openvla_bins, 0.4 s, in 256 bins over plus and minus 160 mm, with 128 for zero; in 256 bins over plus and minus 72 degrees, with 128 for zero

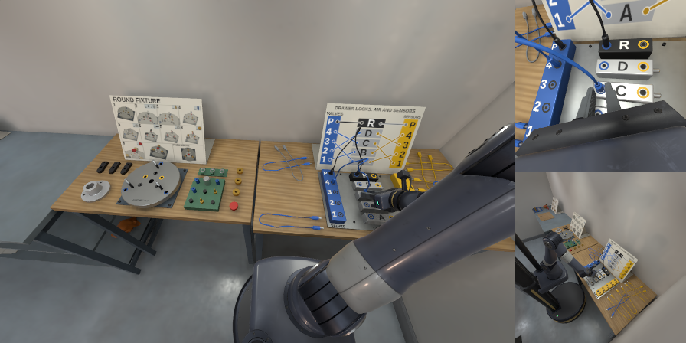R 439 88 703, -18 -4 98, 96 -21 17, 20. Base. Camera 663, 0 -63 -78

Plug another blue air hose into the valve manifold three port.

129 111 87 124 127 125 46 128 128 128
